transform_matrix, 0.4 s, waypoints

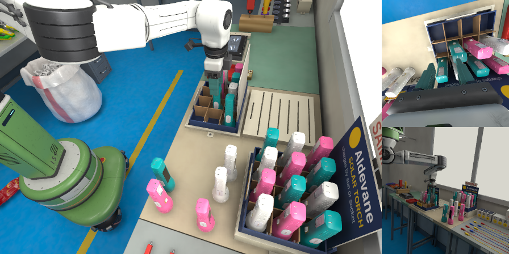R 855 -76 165, 0 0 -100, 37 93 0, 51. Base. Camera 786 -618 630, -5 63 -78, 99 -6 -11
matrix: -0.929 0.370 0.002 0.855 0.370 0.929 -0.004 -0.076 -0.003 -0.002 -1.000 0.165; gripper: 0.051
base: 0.000 0.000 0.000

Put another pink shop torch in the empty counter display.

matrix: -0.943 0.334 0.005 0.818 0.334 0.943 -0.001 -0.240 -0.005 0.001 -1.000 0.169
